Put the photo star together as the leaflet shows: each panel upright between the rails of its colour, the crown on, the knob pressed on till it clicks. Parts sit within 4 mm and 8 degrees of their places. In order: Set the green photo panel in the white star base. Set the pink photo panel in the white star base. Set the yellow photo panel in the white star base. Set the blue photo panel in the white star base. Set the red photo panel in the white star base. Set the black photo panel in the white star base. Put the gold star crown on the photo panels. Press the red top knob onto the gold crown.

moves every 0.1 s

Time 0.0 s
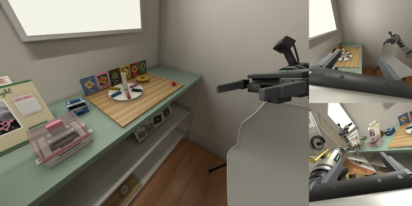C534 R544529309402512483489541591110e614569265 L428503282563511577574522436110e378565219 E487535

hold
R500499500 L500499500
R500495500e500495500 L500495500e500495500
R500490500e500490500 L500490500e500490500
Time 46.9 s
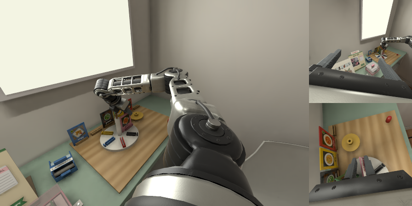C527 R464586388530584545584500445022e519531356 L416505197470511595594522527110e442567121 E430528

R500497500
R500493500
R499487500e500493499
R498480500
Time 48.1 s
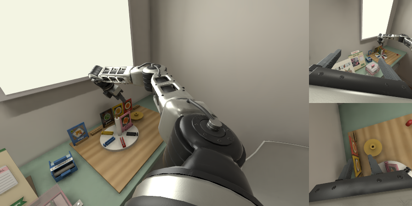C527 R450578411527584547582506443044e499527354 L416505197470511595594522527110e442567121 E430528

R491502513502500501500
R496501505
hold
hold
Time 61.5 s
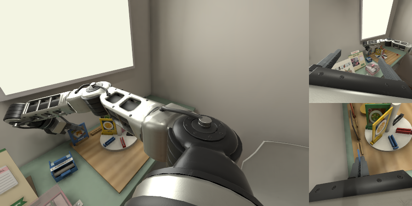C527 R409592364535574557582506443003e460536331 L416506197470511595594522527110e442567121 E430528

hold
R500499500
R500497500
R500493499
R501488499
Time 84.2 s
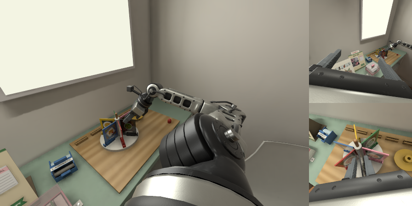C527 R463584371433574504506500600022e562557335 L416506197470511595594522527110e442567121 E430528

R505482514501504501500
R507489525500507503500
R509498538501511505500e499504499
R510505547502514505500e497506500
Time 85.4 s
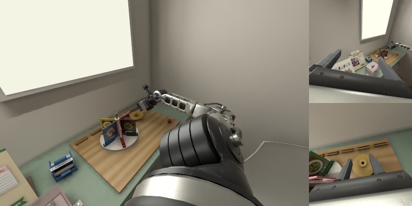C527 R470594414433559545556500583050e557560338 L416506197470511595594522527110e442567121 E430528

R497508502501503501500
hold
hold
hold
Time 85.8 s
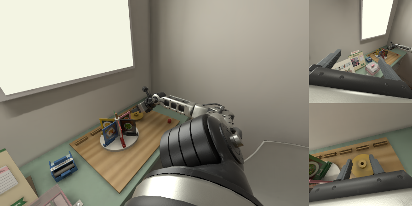C527 R470596415434558547558499582050e557561338 L416506197470511595594522527110e442567121 E430528

R499505501500500500494
R498510501
R497515502
R497518503
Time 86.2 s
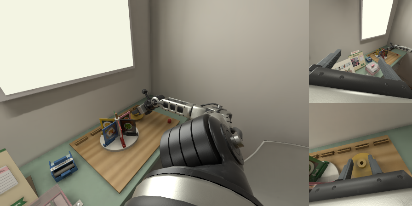C527 R469601416434558547558500582044e556561338 L416506197470511595594522527110e442567121 E430528

R498515502
R499510501e497504500
R500505500e498504500
Re499502500
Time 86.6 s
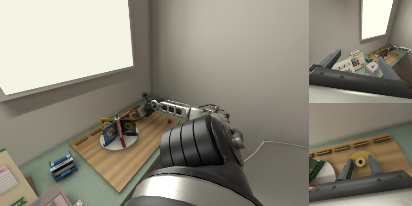C527 R468605416434558547558499582044e554562339 L416506197470511595594522527110e442567121 E430528

hold
R500500500499500500460
R500500500499500500460
R499500500500500500468
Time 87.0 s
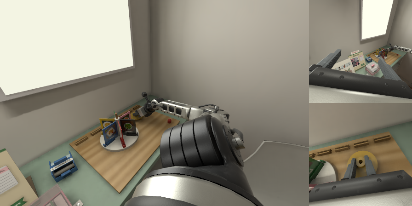C527 R468605416434559547558500581025e554562339 L416506197470511595594522527110e442567121 E430528

hold
R500499500
R500497500
R500492500
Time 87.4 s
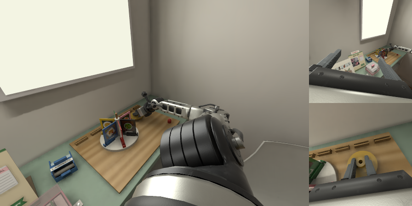C527 R468604416434559547558500582025e554562339 L416506197470511595594522527110e442567121 E430528

R501483499
R502474498
R504465497e507496497
R506458495e507498496
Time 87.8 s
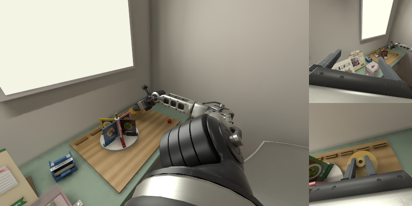C527 R469593415434559547558500582025e557559338 L416506197470511595594522527110e442567121 E430528

R505456491500499500500e507497496
R501457485500497500500e506496497
R494464475500495500500e505498497
R487471465500493500500e505499497
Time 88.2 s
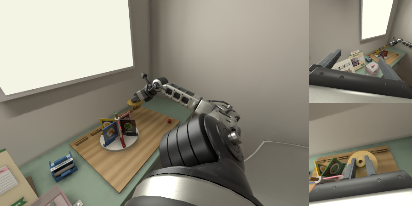C527 R468573406432559543553500585025e559558337 L416506197470511595594522527110e442567121 E430528

R482475459500492500500e502499499
R479478456500490500500e500498501
R477478454500490500500e498497503
R477480454500490500500e497496504
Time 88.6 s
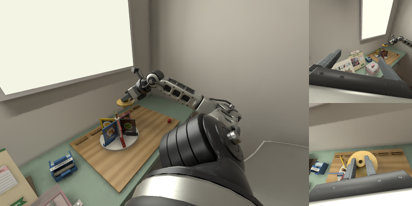C527 R459563386426559534541499591025e560557337 L416505197470511595594522527110e442567121 E430528

R479485459500491500500e496496505
R482492464499492500500
R487506475499494500500
R491518486500496501500
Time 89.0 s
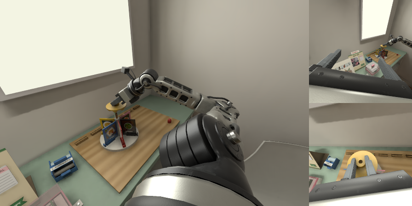C527 R453561373424559526532500595025e559555339 L416505197470511595594522527110e442567121 E430528

R495521494
R498517499e502505496
R500509501
hold
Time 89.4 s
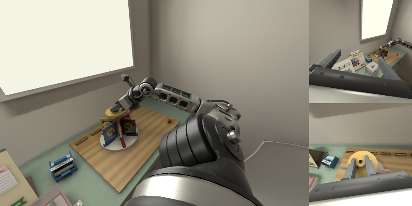C527 R451569372423558525531500595025e560557337 L416506197470511595594522527110e442567121 E430528

hold
hold
R500501500500501500500
R500502499500502500500
R500503499
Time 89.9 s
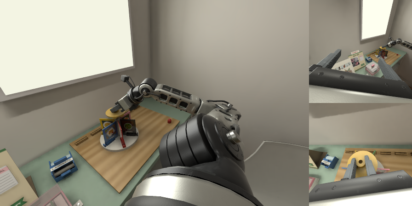C527 R451570372423558526532500595025e560557337 L416506197470511595594522527110e442567121 E430528

R500504500500501500500
R500505500
R500506499500501500500
R500506499
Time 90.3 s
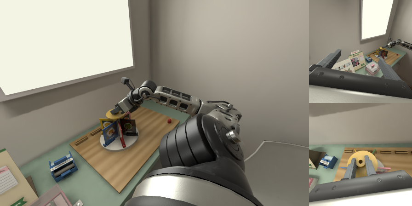C527 R451572372424558527533500594025e560557336 L416506197470511595594522527110e442567121 E430528

R500505500
R500505501
R500506500
R500506500
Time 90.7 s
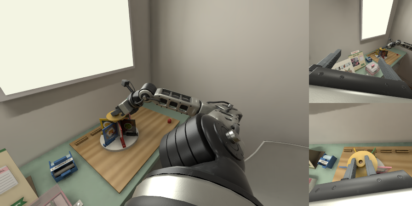C527 R451575372424558527533500594025e561557336 L416506197470511595594522527110e442567121 E430528

R500505500
R500505500500501500500
R500505500500503500500
R500505500500505500500
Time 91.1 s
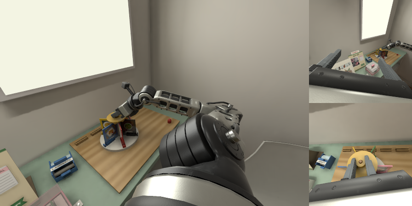C527 R451577372424558530536500593025e561558336 L416506197470511595594522527110e442567121 E430528

R500504500500506500500
R500503501500506500500
R500502501500506500500e498505500
R500501500500504500500
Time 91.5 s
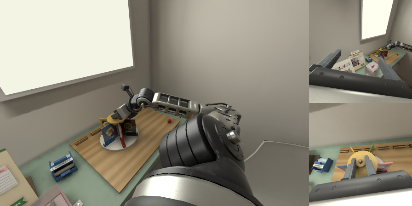C527 R451578372427558536545500590025e560559336 L416506197470511595594522527110e442567121 E430528

hold
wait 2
R500501500500500500519
hold
hold
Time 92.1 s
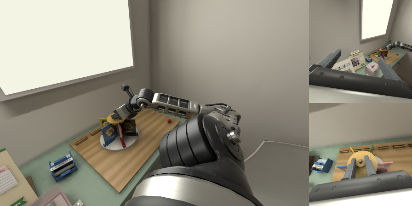C527 R451578372427558537545500589025e560559336 L416505197470511595594522527110e442567121 E430528

hold
hold
hold
R500499500
R501495500
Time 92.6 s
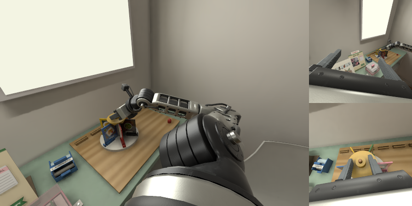C527 R451578372428558537545500589044e560559336 L416505197470511595594522527110e442567121 E430528

R503491500
R507488501
R513489503500498500503
R523497508500496500500e513507484
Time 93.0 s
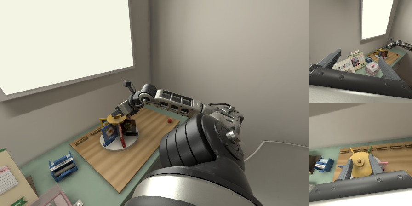C527 R455574373427558536544500590047e562559334 L416505197470511595594522527110e442567121 E430528

R532505513500495500500e517510477
R539512517500494500500e519509474
R542517519500494500500e516509475
R544519519500493499500e512509478
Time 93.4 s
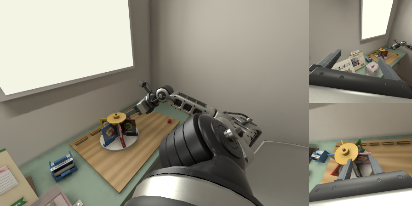C527 R471578380424559530536500593047e570563323 L416506197470511595594522527110e442567121 E430528

R544519519500493499500e508509482
R544519519500493500500e504508487
R543519519500493500500e501507492
R543518519500493499500e499505497
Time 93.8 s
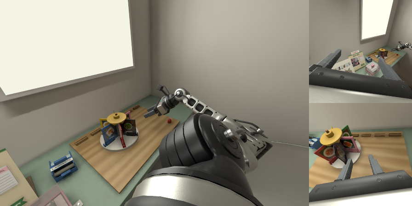C527 R491587388422559521526500596047e572567317 L416506197470511595594522527110e442567121 E430528

R543518519500493499500e497503502
R544519520501493499500e495501507
R543519520501493499500e493498511
R540517518500494500500e492495515
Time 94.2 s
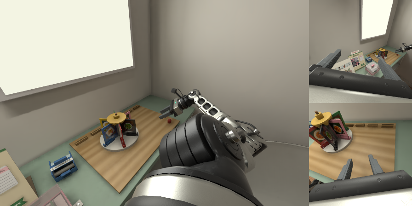C527 R511595397421560513516500599047e570568320 L416506197470511595594522527110e442567121 E430528

R536515515500495500500e492494516
R526511511500496499500
R515507507
R507504504500499499500
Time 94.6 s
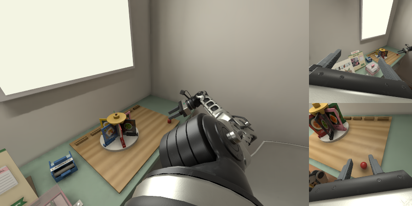C527 R522600402420560508510500600047e567565325 L416506197470511595594522527110e442567121 E430528

hold
R500500500
hold
R500501500500500500493
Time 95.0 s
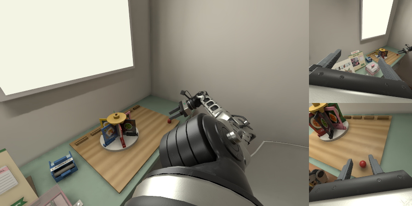C527 R523600402420560507509500600047e567565326 L416506197470511595594522527110e442567121 E430528

R499506501
R498511501
R496516501500501499500
R496519501
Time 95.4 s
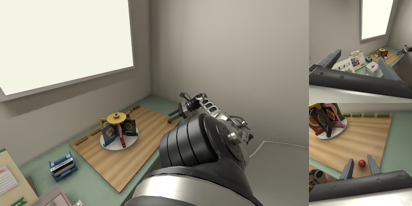C527 R522605402421560508509500600040e566566326 L416506197470511595594522527110e442567121 E430528

R498516500
R499510500
R499504500
hold
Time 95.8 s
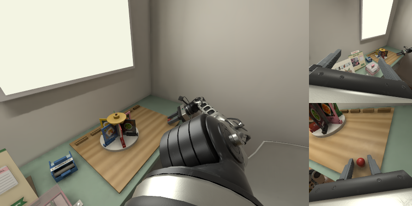C527 R521610403421560508510500600040e564568327 L416506197470511595594522527110e442567121 E430528

hold
R500500500500500500460
hold
hold
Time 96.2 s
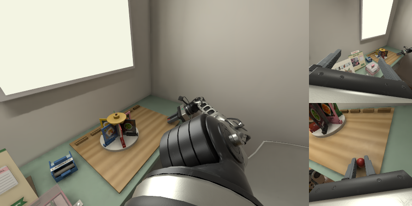C527 R521610403421560508510500600023e564568327 L416506197470511595594522527110e442567121 E430528

hold
R500499500
R500497500
R499493500
R496487498
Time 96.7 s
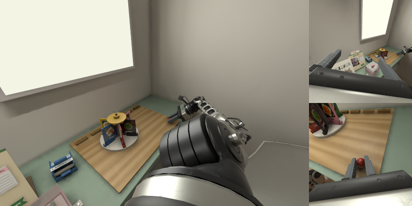C527 R521608402421560508510500600023e565567326 L416506197470511595594522527110e442567121 E430528

R491482495
R482479491e507501491
R473478488e506503491
R465477484e506502492
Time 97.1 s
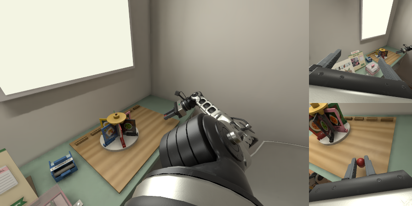C527 R513599399421561508510500600023e568567323 L416506197470511595594522527110e442567121 E430528

R461477482e505500494
R459477481e503498497
R459477481e501497501
R459478481e500495504
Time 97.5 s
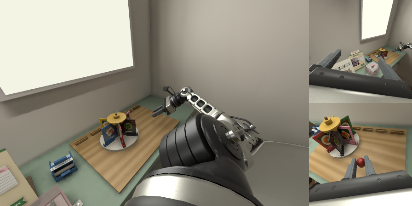C527 R495589391421561508510500600023e569566322 L416505197470511595594522527110e442567121 E430528

R459478481e498494507
R459477481e496492510
R459477482e494491513
R459477482e492490516
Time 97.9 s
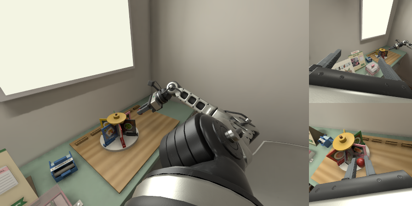C527 R477579382421561508510500600023e568563326 L416506197470511595594522527110e442567121 E430528

R459477482e490487519
R460479481e488485520
R462482483e486485520
R469489487e487487517
